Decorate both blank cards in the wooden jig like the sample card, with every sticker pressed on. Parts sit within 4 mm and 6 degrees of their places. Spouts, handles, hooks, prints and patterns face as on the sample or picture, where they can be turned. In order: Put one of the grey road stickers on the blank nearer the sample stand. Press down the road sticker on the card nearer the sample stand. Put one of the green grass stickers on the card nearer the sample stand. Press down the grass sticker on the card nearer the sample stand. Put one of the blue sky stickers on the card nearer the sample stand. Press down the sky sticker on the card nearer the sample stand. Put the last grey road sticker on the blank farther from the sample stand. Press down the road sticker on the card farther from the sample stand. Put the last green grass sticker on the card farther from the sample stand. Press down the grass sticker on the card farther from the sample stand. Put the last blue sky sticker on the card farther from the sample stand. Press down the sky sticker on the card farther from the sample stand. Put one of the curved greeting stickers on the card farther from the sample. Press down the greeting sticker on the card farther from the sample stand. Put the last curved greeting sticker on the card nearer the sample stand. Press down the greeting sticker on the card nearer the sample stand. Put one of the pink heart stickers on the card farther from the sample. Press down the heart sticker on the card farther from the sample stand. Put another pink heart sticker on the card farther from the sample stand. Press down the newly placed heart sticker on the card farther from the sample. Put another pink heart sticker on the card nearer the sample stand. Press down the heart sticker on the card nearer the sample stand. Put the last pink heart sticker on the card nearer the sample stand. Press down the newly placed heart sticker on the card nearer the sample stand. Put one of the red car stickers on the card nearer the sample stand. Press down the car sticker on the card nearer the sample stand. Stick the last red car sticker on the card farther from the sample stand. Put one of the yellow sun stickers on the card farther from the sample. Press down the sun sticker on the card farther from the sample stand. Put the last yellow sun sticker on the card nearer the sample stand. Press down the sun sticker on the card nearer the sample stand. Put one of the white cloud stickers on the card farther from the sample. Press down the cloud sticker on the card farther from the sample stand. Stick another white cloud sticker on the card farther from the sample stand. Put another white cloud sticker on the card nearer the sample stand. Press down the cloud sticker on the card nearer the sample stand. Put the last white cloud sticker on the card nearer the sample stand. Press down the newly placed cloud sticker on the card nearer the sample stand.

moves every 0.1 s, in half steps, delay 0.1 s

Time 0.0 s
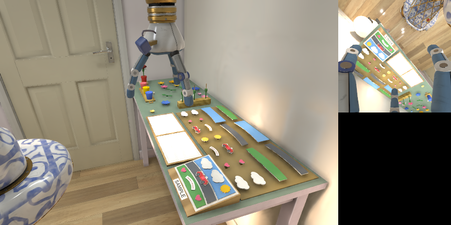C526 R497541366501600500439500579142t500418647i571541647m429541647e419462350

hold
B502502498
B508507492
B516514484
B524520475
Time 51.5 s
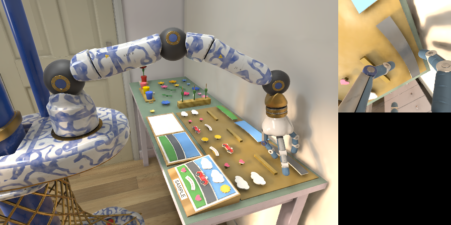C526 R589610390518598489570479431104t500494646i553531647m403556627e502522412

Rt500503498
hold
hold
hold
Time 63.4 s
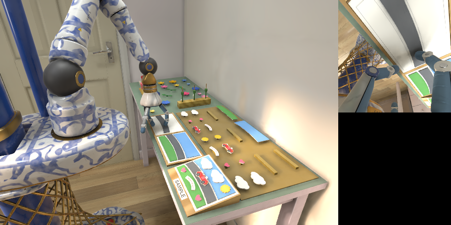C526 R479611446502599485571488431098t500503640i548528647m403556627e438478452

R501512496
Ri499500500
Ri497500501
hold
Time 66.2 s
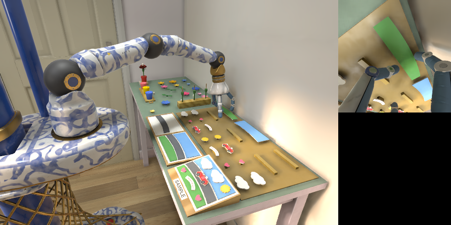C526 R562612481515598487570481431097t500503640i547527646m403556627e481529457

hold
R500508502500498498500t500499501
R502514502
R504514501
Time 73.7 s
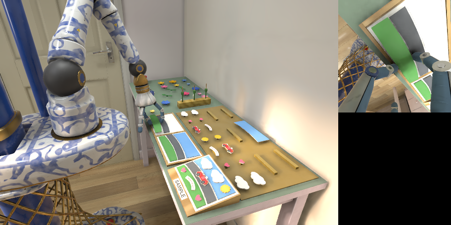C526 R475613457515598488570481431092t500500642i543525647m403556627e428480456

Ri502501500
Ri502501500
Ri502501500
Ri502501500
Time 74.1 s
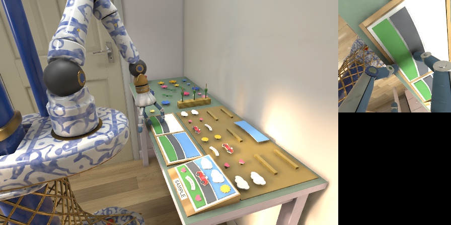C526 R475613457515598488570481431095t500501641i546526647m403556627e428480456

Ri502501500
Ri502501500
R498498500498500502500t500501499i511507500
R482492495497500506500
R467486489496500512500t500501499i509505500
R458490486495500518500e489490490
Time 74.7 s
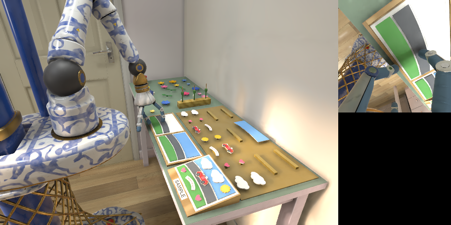C526 R473612456513598487571482432103t500502641i556533647m403556627e427480456

R457498488495500518500
R471510494496500512500
R488514496
R500512500
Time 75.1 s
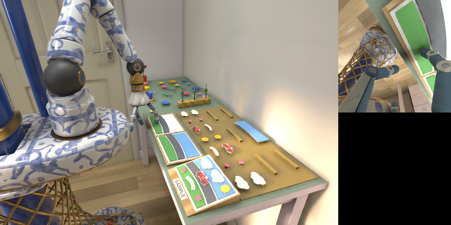C526 R465612454503599484572487432105t500502640i558534647m403556627e426478455

R500504502
R493492519i501499500
R488482543
R481488560
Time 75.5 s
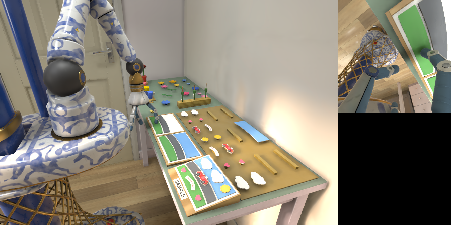C526 R464612457504599484572487432105t500502640i558534647m403556627e425479455

R481504562
R486514542
R494516515
R500510500
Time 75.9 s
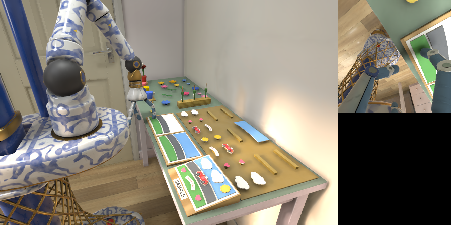C526 R461612467503599484572486432105t500502640i559533646m403556627e419482458

R503504494i499500501
R508492475i499501501
R516482448i498501502
R526482419i499501501
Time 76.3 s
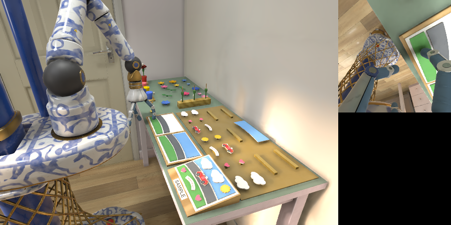C526 R462612464504599484572487432105t500502640i558534647m403556627e420481458

R531492401
R529502401i501499499
R522510416
R513516451
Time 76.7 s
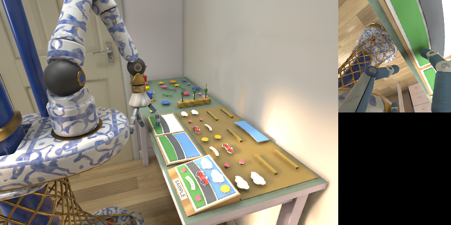C526 R468611445503599485572487432105t500502640i558534647m403556627e430476451

R505516482
R500510498
hold
Ri499500501
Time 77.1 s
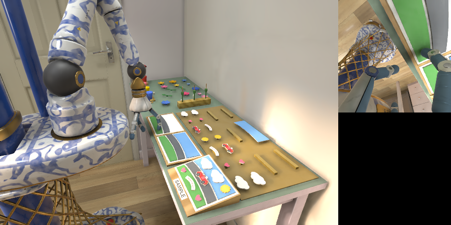C526 R469613441504599485572487432106t500502640i559534646m403556627e436476450

Ri498500502
R502502500i498500502
R504486499i497499502
R514468500
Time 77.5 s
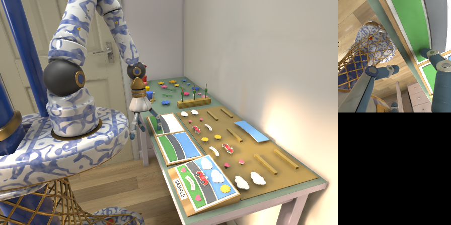C526 R469612441504599485572486432105t500502640i558533647m403556627e435476450

R547464499500502500500i499500500
R581474498i501500499
R602488495500500498500i502501499
R608496496
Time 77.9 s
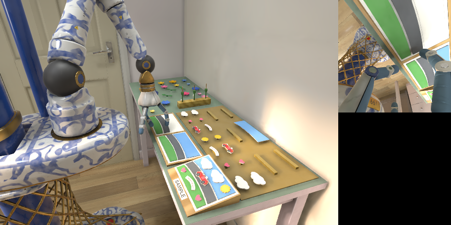C526 R481606440504599485572487432104t500502640i557533648m403556627e436474447

R608500496501500496500
R610502496
R610502494501500496500
R608500494501500494500e557536508
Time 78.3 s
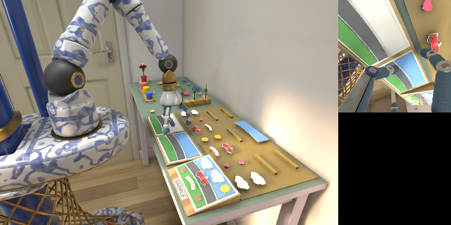C526 R504606439505599485572486432105t500502640i558534647m403556627e449480449

R608500496e556538506
R608502496503498496500e559540501
R608502496503498496500e559542497
R608500496501500494500e560544493
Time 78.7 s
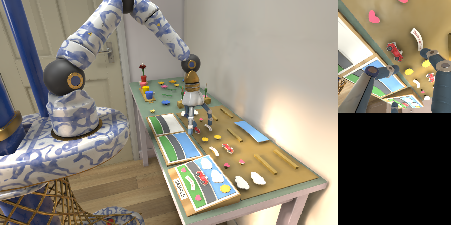C526 R527607438507599486572485432105t500502640i558534647m403556627e461488450

R608500496501500494500e560546491
R608502496e561552487
R608502496503500494500e561556483
R607502498
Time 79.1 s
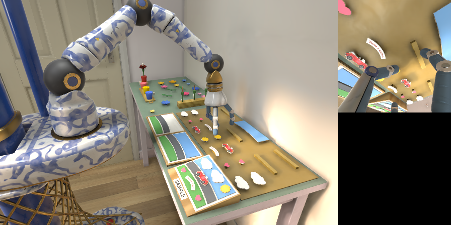C526 R550607437509599486571483432105t500502640i558534647m403556627e474498448

R607504498503500494500
R602510497
R577518497503498494500
R549526499
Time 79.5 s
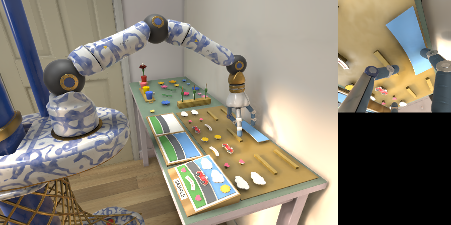C526 R571608436511598486571482432105t500502640i558534647m403556627e488513443

R522520501
hold
hold
R500498502500500498500
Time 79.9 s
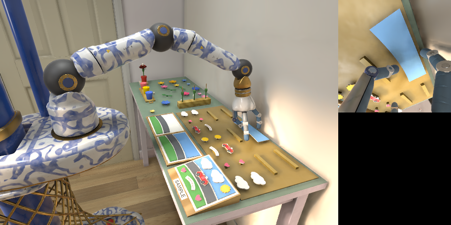C526 R575611436513598487571482432105t500502640i558534647m403556627e492520440

R500500500
R502506500
R502514500
R504516501498502498500
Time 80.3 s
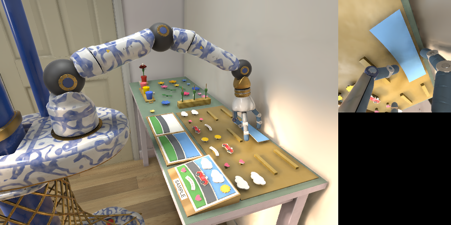C526 R576612436514598487571481432105t500502640i558534647m403556627e492520440

R504510501
R502504502500500500500
R500502500
Ri501500499
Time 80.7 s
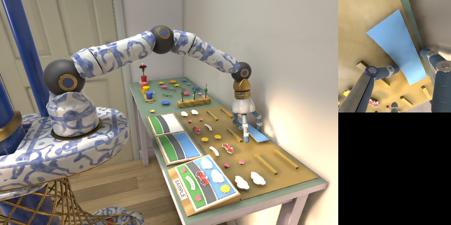C526 R576614436514598487570481432105t500502640i558534647m403556627e492522440

Ri503500498
Ri499498500
Ri496496501
Ri495496501
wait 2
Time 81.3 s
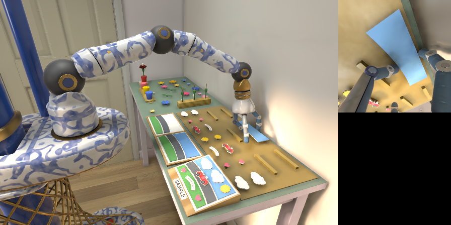C526 R576614436514598487570481432102t500502640i555530647m403556627e492522440

Ri497498500
hold
hold
Ri498499500
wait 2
R498498500500500502500
R498498500499500504500
R500500500
